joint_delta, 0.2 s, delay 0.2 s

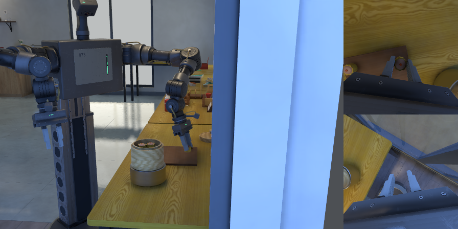R joints 115 61 -122 128 -71 -13 -17, 462 -401 968, 29 -5 -95, -17 -99 0, 34. L joints 90 23 -120 99 -60 -23 0, 565 211 825, 31 9 -95, 26 -96 0, 32. Torso joints 744. Camera 1577 -948 1382, -67 70 -25, 72 69 0

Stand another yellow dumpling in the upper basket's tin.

R501500500500500501500500 L593434545529415589592499
